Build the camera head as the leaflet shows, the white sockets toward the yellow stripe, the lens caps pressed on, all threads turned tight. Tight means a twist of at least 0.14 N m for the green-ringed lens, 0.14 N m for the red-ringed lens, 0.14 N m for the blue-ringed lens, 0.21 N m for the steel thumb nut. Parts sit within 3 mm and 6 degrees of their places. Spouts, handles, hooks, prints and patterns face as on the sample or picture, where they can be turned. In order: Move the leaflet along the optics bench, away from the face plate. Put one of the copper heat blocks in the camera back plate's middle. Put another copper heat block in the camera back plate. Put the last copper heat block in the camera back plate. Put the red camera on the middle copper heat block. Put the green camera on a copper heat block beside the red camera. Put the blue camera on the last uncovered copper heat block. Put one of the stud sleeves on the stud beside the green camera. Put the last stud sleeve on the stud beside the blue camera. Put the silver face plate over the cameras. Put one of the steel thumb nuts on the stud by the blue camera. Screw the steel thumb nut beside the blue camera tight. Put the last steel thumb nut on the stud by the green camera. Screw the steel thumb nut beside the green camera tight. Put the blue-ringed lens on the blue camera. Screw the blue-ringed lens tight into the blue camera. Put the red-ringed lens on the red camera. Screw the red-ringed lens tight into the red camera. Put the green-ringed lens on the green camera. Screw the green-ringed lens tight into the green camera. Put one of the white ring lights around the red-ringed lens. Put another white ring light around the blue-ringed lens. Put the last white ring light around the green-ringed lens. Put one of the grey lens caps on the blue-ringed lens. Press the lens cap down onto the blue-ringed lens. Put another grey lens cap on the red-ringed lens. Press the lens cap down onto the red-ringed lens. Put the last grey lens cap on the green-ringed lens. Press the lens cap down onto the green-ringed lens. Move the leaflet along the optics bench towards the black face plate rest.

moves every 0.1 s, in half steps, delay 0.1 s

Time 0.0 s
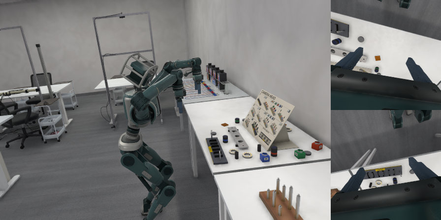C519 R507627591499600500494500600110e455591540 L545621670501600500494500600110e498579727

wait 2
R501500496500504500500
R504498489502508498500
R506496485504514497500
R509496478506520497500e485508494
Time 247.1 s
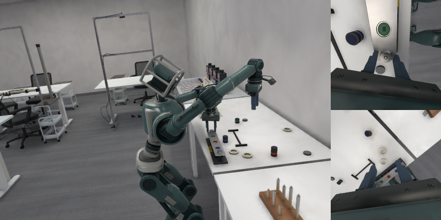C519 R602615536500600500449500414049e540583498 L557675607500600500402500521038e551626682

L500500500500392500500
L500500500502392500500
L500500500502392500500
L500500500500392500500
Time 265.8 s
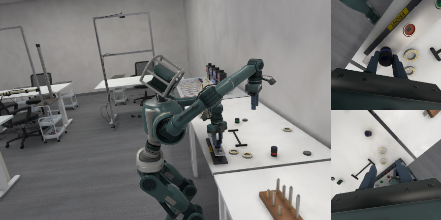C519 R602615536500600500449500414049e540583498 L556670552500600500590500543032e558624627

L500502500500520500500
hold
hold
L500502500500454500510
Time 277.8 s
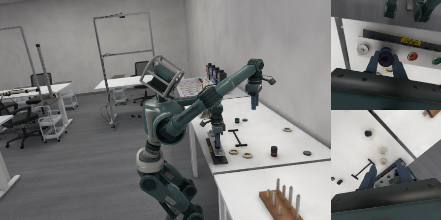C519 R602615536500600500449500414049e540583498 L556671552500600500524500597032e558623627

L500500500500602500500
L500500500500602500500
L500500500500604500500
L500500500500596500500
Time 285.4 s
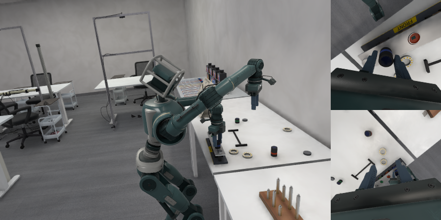C519 R602615536500600500449500414049e540583498 L556671552500600500551500586042e558623627

L500500500500392500500
L500500500500392500500e500498502
L500500500500392498500
L500500500500392498500
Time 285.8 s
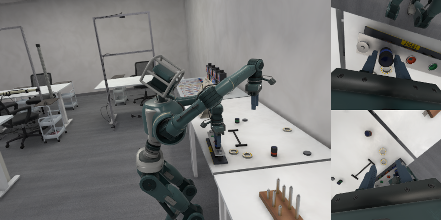C519 R602615536500600500449500414049e540583498 L556671552500600500471500596042e558622627

L500500500500392500500
L500500500500390500500
L500500500500390500500
L500500500500392500500
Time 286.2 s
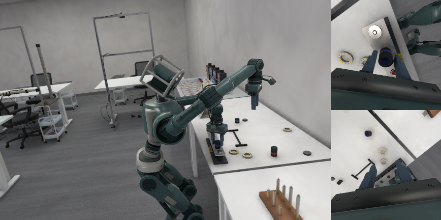C519 R602615536500600500449500414049e540583498 L556671552500600500415500552042e557620627

L500500500500392500500
L500500500502392500500
L500500500502392500500
L500500500500392498500
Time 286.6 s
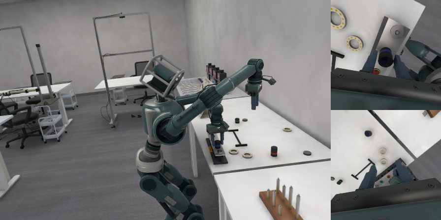C519 R602615536500600500449500414049e540583498 L556671552500600500407500463042e557617627

L500500500500392498500
L500498500500392500500
L502498500500392500500e498492502
L502500502500392500500
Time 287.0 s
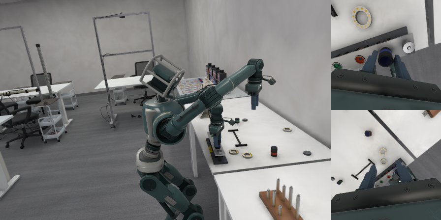C519 R602615536500600500449500414049e540583498 L556671552500600500455500411042e556615627

L500502500502390500500
L500500500502392500500
L500500500500392500500
L500500500500396498500
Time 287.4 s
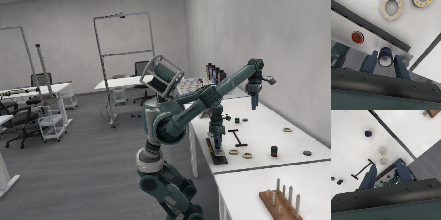C519 R602615535500600500449500414049e540583498 L556671552500600500536500407042e556612627

L500500500500426500500
L500500500500458500485
hold
L498500500500506500500
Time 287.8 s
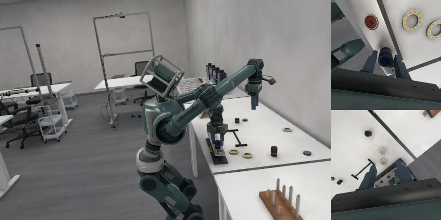C519 R602615536500600500449500414049e540583498 L556671552500600500582500442033e555609627

L500500500500546500500
L500500500500584500500
L500500500500600502500
L500500500500602502500
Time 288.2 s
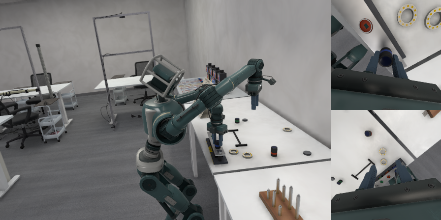C519 R602615536500600500449500414049e540583498 L556671552500600500550500413032e556612627

L500500500500602500500
L500500500500602500500
L500500500500604502500
L500500500500604502500
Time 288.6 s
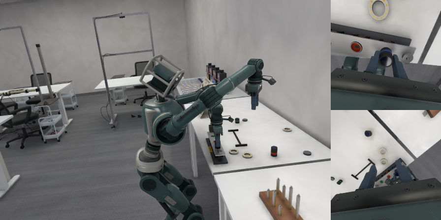C519 R602615535500600500449500414049e540583498 L556671552500600500474500403032e557615627

L500500500500602500500
L500500500500602500500
L500500500500602502500
L500500500500602502500
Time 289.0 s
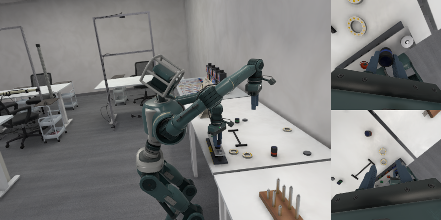C519 R602615535500600500449500414049e540583498 L556671552500600500419500441032e557617628

L500500500500602500500
L500500500500602500500
L500500500500602502500
L500500500500604502500
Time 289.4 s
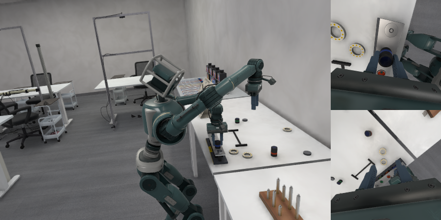C519 R602615536500600500449500414049e540583498 L556671552500600500403500525032e558620627

L500500500500604500500
L500500500500602500500
L500500500500602500500
L500500500500602500500
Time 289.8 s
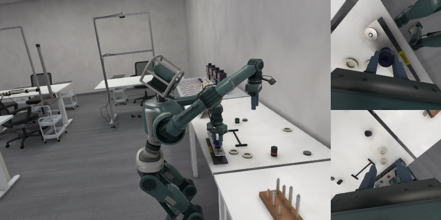C519 R602615536500600500449500414049e540583498 L556671552500600500449500586032e558622627

L500500500500602500500
L500500500500602500500
L500500500500604500500
L500500500500604500500
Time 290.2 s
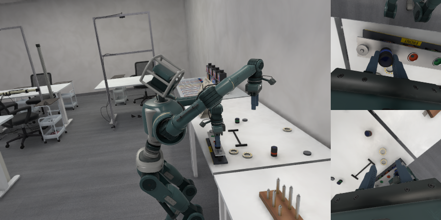C519 R602615536500600500449500414049e540583498 L556671552500600500525500597032e558623627

L500500500500602500500
L500500500500602500500
L500500498500602500500
L500500498500596500500
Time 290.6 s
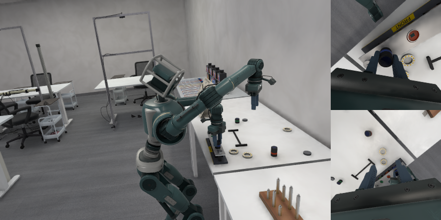C519 R602615536500600500449500414049e540583498 L556671552500600500586500551032e558624627

L500500498500560500500
hold
hold
L500500500500500500500
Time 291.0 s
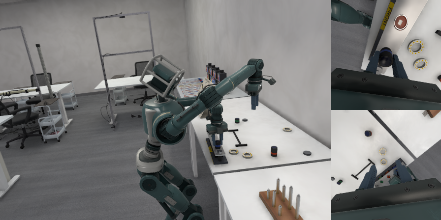C519 R602615536500600500449500414049e540583498 L556671552500600500598500517032e558625627

hold
L500500500500492500510
L500500498500458500500
L500500500500422500500
L500500500500406500500
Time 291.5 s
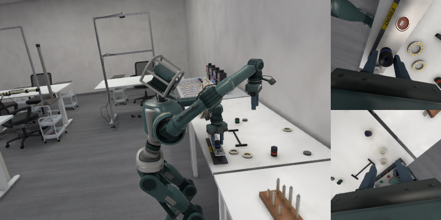C519 R602615535500600500449500414049e540583498 L556671552500600500592500538042e558624627

L500500500502402500500
L500500500502402500500
L500500500500402500500
L500500502500402500500e501500504
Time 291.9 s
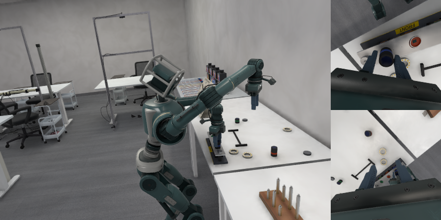C519 R602615535500600500449500414049e540583498 L556671552500600501542500591042e558623627

L500500500500402500500
L500500500500402498500
L500500500500402498500
L502500500500402500500
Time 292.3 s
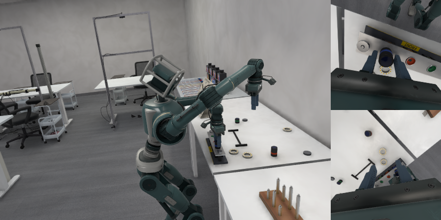C519 R602615535500600500449500414049e540583498 L556671552500600500469500595042e558622627

L502500500500408500500
L500500500500432500500
L498500500500460500486
hold
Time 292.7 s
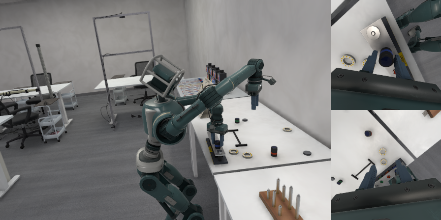C519 R602615535500600500449500414049e540583498 L556671552500600500423500564042e558621627

L500500500500504500500
L500500500500538500500
L500500500500570500500
L500500500500584500495
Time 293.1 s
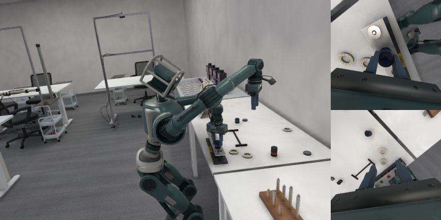C519 R602615536500600500449500414049e540583498 L556671552500600500432500573032e558621627

L500500500500586500500
L500500500500586500500
L502500500500584500500
L502500500500572502500
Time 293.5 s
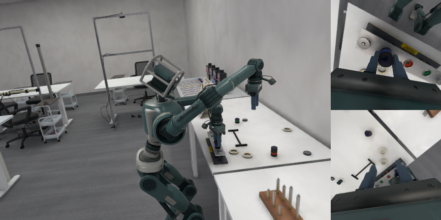C519 R602615536500600500449500414049e540583498 L556671552500600500482500598032e558622627

L500500498500558502500
L498500500500542500500
L500500500500530500500
L500500500
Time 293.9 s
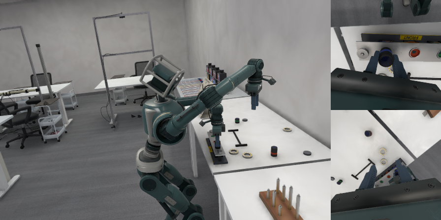C519 R602615536500600500449500414049e540583498 L556671552500600500525500597032e558623627

L500500500500506500500
hold
hold
R504528501500484500500 L500500500500502500511
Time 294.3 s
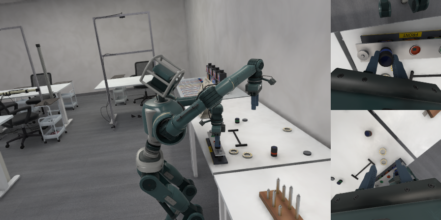C519 R602615536500600500449500414049e540583498 L556671552500600500531500595032e558623627

R509558503500466500500 L500496500
R519582503500452500500 L500472500
R530592507500442500500 L503448506500498500506
R540596509500440498500 L519452539500488500500
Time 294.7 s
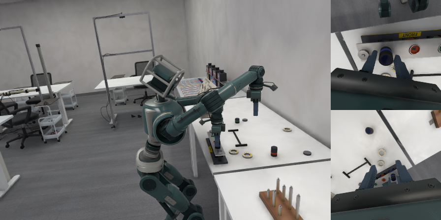C519 R605629536500600500475500403049e545590495 L556667552500600500532500595047e558620627

R546594510500440498500 L535470575500478500500
R553590513500438500500 L544484592500474500500
R557586515500438498500e542542532 L545492596500474502500
R559586512500438498500e539542536 L543498596502474502500
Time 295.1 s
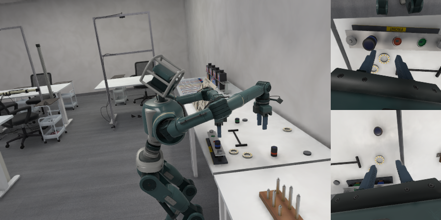C519 R616649539499600500522500403049e553601499 L564661569500600499516500599049e559619646

R559582512500440498500 L543500596502474500500
R555576513500444498500 L544502594500474500500
R549568512500450498500 L544502594500474500500
R534550509500464498500 L544502594502474500500
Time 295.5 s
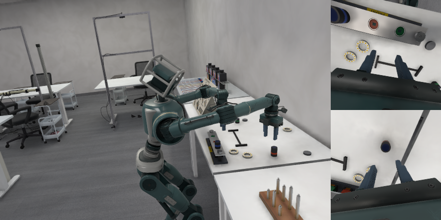C519 R627665542500600500558500419049e560609506 L572661587500600500498500600049e558620660

R519532505500478498500 L542504594502472500500
R509518503500486500500 L542506594500472500500
R502510500500492500500 L545508596500474500500
R500504500 L545508596502474500500
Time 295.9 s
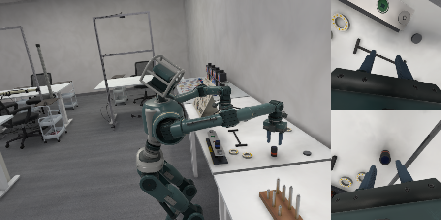C519 R632674543500600500574500433049e563615511 L583662611500600500475500597049e552622680

L544510592502474500500
R500500500 L541512586500476500500
L535514575500480500500
L525514553500486500500
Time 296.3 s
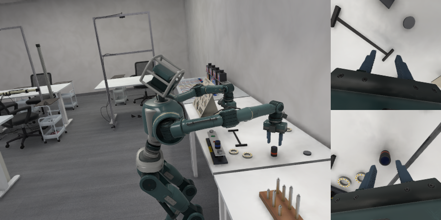C519 R632674543500600500575500433049e563615511 L592664629500600500459500591049e548624688

L515512532500490500500
L509510517502494500500
L503508508
L500504502500498500500
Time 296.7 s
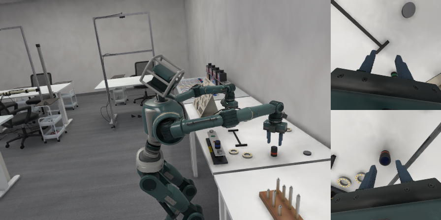C519 R632674543500600500574500433049e563615511 L596667638500600500451500587049e545626691

hold
hold
R503518504
R503534506
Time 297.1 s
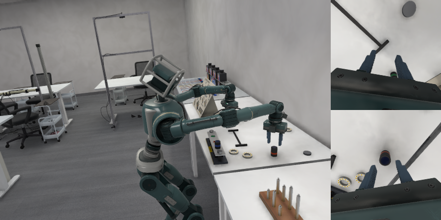C519 R632675543500600500574500433049e563616511 L596667638500600500450500587049e545626692

R503540506
R503538504
R500530500
R500520500
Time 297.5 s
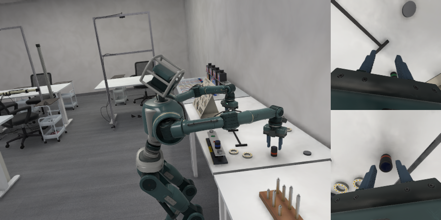C519 R632682544500600500575500433049e564619512 L596667638500600500450500587049e545626692

R500512500
R500506500
R500502500
R500502500
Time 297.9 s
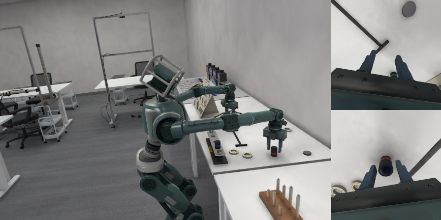C519 R632685544500600500575500433049e564620512 L596667638500600500450500587049e545626692

R500500500500500500460
R500500500500500500460
R500500500500500500460
R500500500500500500461
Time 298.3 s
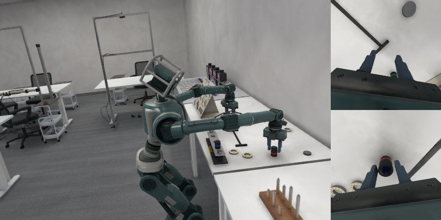C519 R632686544500600500574500433034e564621512 L596667638500600500450500587049e545626692

hold
hold
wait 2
R498478500500490500500
R494456503500478500500
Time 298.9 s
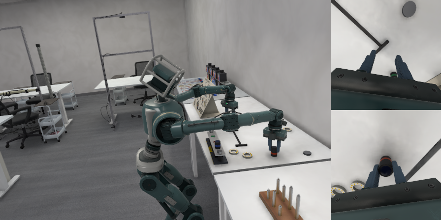C519 R632686544500600500574500433032e564621512 L596667638500600500450500587049e545626692

R483446507500460500500
R469450511500444500500
R458456515500438500500
R451464520500436500500
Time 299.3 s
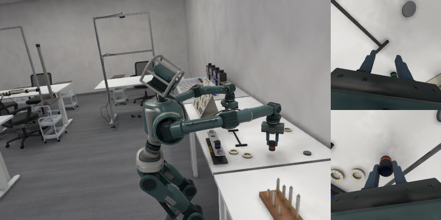C519 R628675545500600500591500458032e562615508 L596667638500600500450500587049e545626692

R445470521498436500500e481472471
R443476522498438500500e481476473
R443480522500438502500e484484474
R443484524500438502500
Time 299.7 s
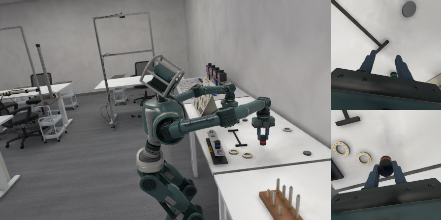C519 R615668551501600500599499512032e557609500 L596667638500600500450500587049e545626692

R441486524500438500500
R441486524500436500500
R439488524500436502500
R439492522498438502500
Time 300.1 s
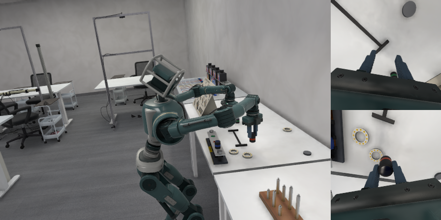C519 R604665555501600500585499552032e555607496 L596667638500600500450500587049e545626692

R439494524500438500500
R441494524500438500500e492494491
R441494524500436502500e493490495
R439496524498436502500
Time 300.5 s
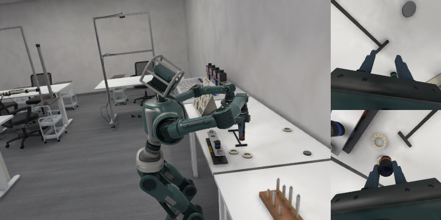C519 R588663561501600500546500589032e553606493 L596667638500600500450500587049e545626692

R439498524498438500500
R439500524500438500500
R439502522500436502500
R441502522500436502500
